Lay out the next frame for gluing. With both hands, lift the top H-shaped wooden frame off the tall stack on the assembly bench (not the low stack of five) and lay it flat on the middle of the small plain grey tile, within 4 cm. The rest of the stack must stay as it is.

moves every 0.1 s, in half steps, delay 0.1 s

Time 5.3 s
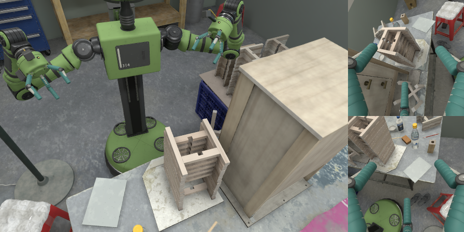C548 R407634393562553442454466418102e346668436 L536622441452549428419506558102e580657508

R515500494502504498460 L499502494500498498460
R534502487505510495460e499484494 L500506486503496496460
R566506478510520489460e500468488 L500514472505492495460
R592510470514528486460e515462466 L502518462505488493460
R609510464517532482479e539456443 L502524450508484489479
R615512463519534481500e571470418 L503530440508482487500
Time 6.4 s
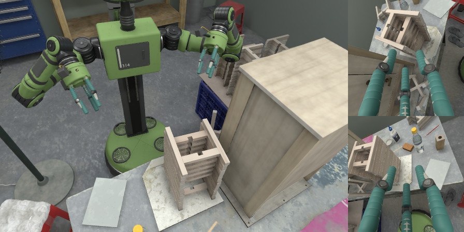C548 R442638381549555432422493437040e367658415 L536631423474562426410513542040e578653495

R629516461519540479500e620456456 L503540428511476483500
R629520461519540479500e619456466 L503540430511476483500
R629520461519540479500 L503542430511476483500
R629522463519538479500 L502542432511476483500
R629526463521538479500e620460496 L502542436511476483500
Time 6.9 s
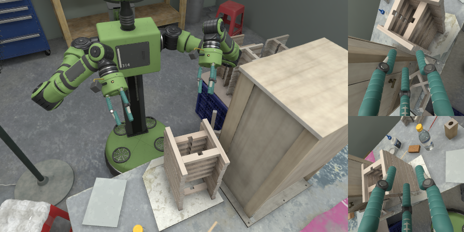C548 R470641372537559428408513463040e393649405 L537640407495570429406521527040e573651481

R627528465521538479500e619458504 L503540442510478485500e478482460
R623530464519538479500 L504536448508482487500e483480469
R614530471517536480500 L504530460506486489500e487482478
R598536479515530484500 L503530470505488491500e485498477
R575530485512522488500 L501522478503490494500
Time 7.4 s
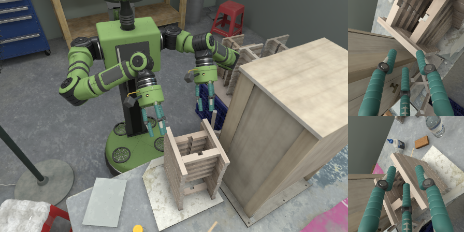C548 R497647364526565429405530494040e420642406 L538649394514575435406530514040e568648472

R550524490507516491500 L502514484503494496500
R527516496505510495500 L499508492
R512508500503504496500 L498504498500498498500
hold
L500500500
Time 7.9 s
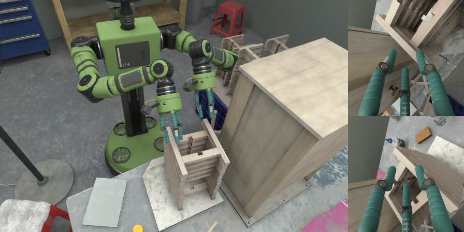C548 R508652362521568430407536507040e432642410 L538652391519576437406533511040e566648469

hold
hold
R501506496 L503506496
R503514490 L503514490
R505528483 L507528483
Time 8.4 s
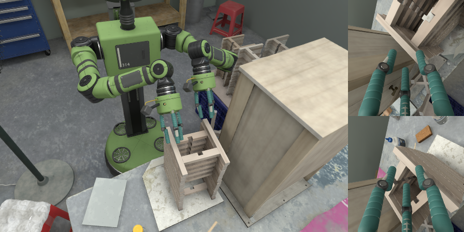C548 R508652362522568430407537507040e432642410 L538652391520575437406533510040e566648469

R508540477 L508538477
R508542477 L508542477502502500500
R507540481 L507538481
R504530486 L504530488
R503520492 L503520492
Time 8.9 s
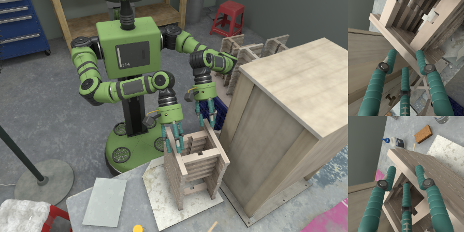C548 R509660358521568430407536507040e433646410 L540660386519576438406533511040e566652469

R503510496 L503510496
hold
R500502500 L500502500
R500500500500500500460 L500500500500500500460
hold
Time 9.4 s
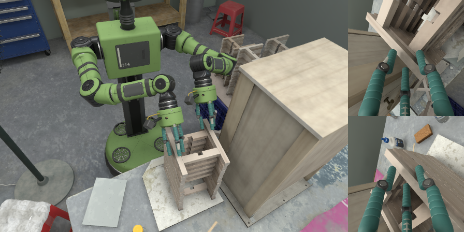C548 R510662357522568430407536507040e433647410 L540662386519576438406533511040e566653469

R500500500 L500500500
hold
hold
hold
R500488500 L500488500
R500478500 L500478500
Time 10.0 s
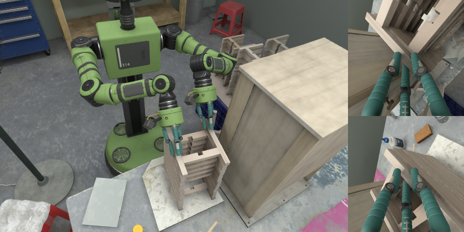C548 R510662357522568430407536507021e433647410 L540662386519576438406533511021e566653469

R500462500 L500462500
R498460502 L500460502
R498466502 L498468502
hold
L500494500
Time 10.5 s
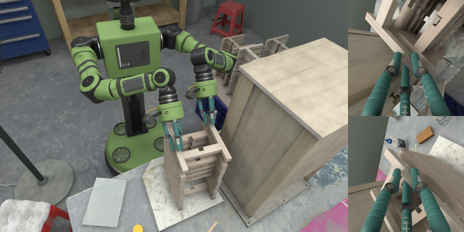C548 R509655357522568430407536507021e434643411 L540655386519576438406533511021e565650468

hold
hold
R490500497 L490500497
R475500494 L477500494
R451500486 L451500486
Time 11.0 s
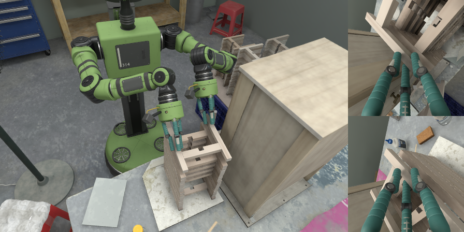C548 R509655357522568430407536507021e434643410 L539655385519576438406533511021e565649468

R428500481 L428500481
R402500477500502500500 L407500474500502500500
R386500476500506500500 L391500469498506500500
R376500477500510500500 L388500465498512500500
R374502479502514500500 L386502462498516502500
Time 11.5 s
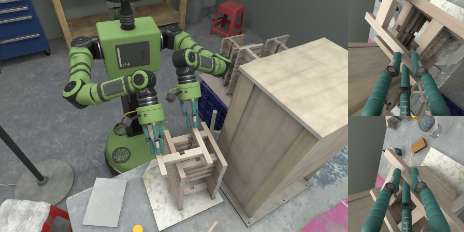C548 R491655352521568429408537508021e419646406 L522655380518576437407533513021e556648459

R372506480502518500500 L391504461500520502500
R373510482502522500500 L391508459500522502500
R373518484500526500500 L394518455498526500500
R375526487500528500500 L396528454498528502500
R378538489500530500500e413510513 L400540452498530502500
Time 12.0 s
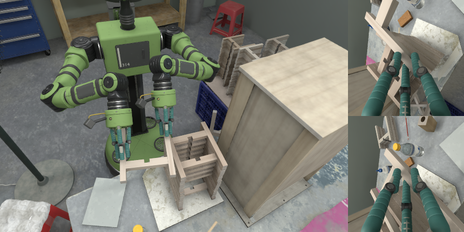C548 R463657348510568427410537522021e399650405 L498657371509576435410533527021e542646448

R384550492502532500500e419510516 L404550453500532502500
R392564493502532500500 L410562454500532502500
R400574495502532500500 L416572455498532502500
R409586498500532500500 L426586456498532502500
R419596500500532500500 L434596457498532502500
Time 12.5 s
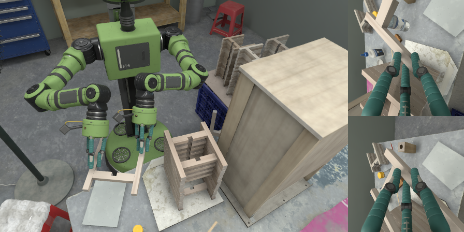C548 R441668347495568427416537540021e381654408 L480668362495576435417533545021e530651443

R433604502500530500500 L443604461498530502500
R443610503502528500500 L451612464500528502500
R453616505502526502500 L458618469500526502500
R461620504502524502500 L466620472498524502500
R471622506500520500500 L473624478498520500500
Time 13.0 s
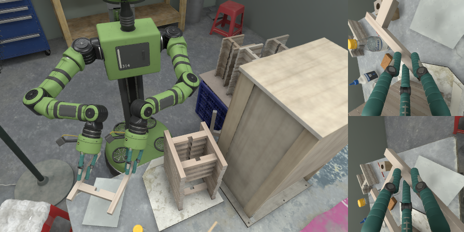C548 R425693347478568430428537559021e374664412 L466693353480576438430532563021e522662442

R477624505500516500500e500544516 L478624483498516500500
R483624503500512502500 L484626487
R488622502 L489622492498506500500
R494610501 L494612497
R496596501 L498596500
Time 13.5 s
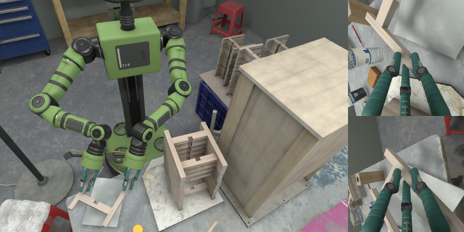C548 R421720348471568433434537566021e374675416 L462720350474576440436533569021e514673443

R500572500 L500574500
R500554502 L500556502500500500500
R500538500 L500538500
R500528502 L500528502
L500516500
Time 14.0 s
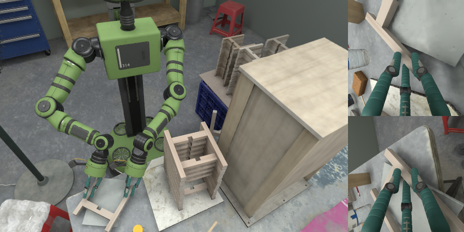C548 R420734348471568433434537566021e376681418 L462734350474576440436532570021e509679445

hold
hold
hold
R500506500500500498515 L500504498500500500515
hold
hold
